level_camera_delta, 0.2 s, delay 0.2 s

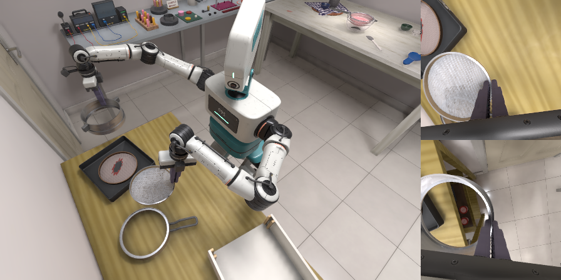R -527 724 811, 0 100 0, -29 0 96, 4. L -129 759 402, -20 98 -6, 94 21 27, 5. Base. Camera 1708, 2 78 62, 100 -2 0

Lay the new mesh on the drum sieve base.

R500499500499500500496 L470506406495445506495 B500500500
